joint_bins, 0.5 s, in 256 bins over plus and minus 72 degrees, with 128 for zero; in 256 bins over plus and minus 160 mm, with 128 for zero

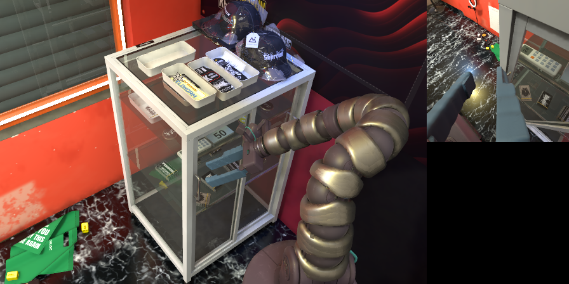R joints -56 11 28 32 10 8 55, 105 486 397, -54 57 -62, 67 74 10, 50. Torso joints 113. Camera -498 -210 1417, 47 54 -70, 78 -62 5

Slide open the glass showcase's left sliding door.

113 130 120 129 148 117 152 89 128
